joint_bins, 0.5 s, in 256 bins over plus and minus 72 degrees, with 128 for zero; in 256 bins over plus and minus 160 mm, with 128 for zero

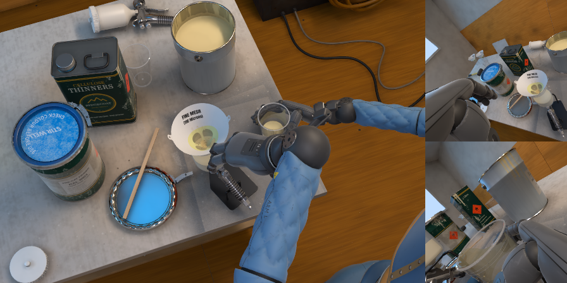R joints 14 20 -13 59 132 -28 -34, 572 -237 72, 41 88 -23, 90 -43 -2, 84, tips 17 -5 123, 28 96 125, 6 94 125, -17 94 121. L joints 110 26 -80 108 73 -96 79, 484 63 500, 0 0 -100, -100 0 0, 96, tips 17 13 122, 29 -106 123, 6 -107 125, -18 -107 121. Torso joints 447. Camera 286 466 1482, 26 -38 -89, -89 -45 -6

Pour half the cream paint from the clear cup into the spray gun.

128 128 128 128 128 128 128 255 128 126 128 128 132 128 128 134 128 127 134 128 128 128 128 128 128 128 128 255 128 128 128 128 128 128 128 128 128 128 128 128 128
